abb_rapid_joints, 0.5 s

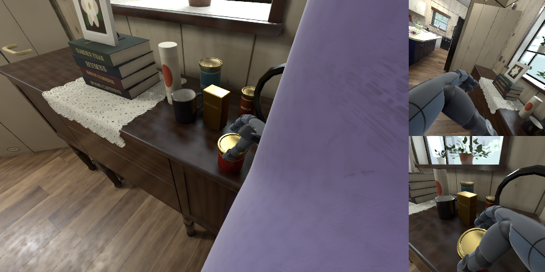R joints -38 32 -19 131 137 76 -43, 251 -345 89, 61 4 -79, 16 -98 8, 71, tips 18 -4 105, 26 82 106, 7 82 106. L joints 4 27 -16 131 44 -54 64, 403 100 293, 9 -90 -44, -100 -10 0, 83, tips 17 11 104, 26 -92 107, 7 -92 107. Torso joints 625. Camera 173 -71 382, 35 -61 -71, -87 -50 0
T_ROB_R: MoveAbsJ [-38.1,32.4,-19.1,131.1,136.6,76.5,-43.3], vmax, fine, tool0;
T_ROB_R: g_MoveTo 70.7;
T_ROB_R: Set_thumb [17.8,-4.2,105.4];
T_ROB_R: Set_index [26.3,82.1,106.3];
T_ROB_R: Set_middle [7.2,82.1,106.3];
T_ROB_L: MoveAbsJ [4.5,27.2,-16.1,131.0,43.7,-53.7,64.0], vmax, fine, tool0;
T_ROB_L: g_MoveTo 82.6;
T_ROB_L: Set_thumb [16.7,10.8,104.2];
T_ROB_L: Set_index [26.3,-91.7,106.6];
T_ROB_L: Set_middle [7.2,-91.7,106.6];
Set_torso [625.0];

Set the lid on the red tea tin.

T_ROB_R: MoveAbsJ [-38.9,32.5,-19.0,130.8,136.0,75.6,-42.1], vmax, fine, tool0;
T_ROB_R: g_MoveTo 55.8;
T_ROB_R: Set_thumb [16.1,12.5,106.6];
T_ROB_R: Set_index [26.3,71.4,106.4];
T_ROB_R: Set_middle [7.2,76.4,106.4];
